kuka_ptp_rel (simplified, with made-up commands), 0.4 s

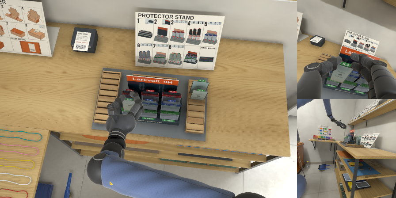R joints 134 8 -120 105 -72 -27 -93, 915 39 1168, 90 -13 -41, -3 -97 26, 25, tips 0 -25 176, 15 21 177, -15 26 178. Torso joints 535. Base. Camera 518 -47 2200, 36 0 -93, 1 -100 0

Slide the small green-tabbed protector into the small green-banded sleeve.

PTP_REL {A1 -1.18, A2 -1.52, A3 -0.36, A4 -0.65, A5 -0.15, A6 -0.78, A7 1.22}
GRIP(10.9)
SET_middle({middle_x 0.0, middle_y 1.0, middle_z 0.4})
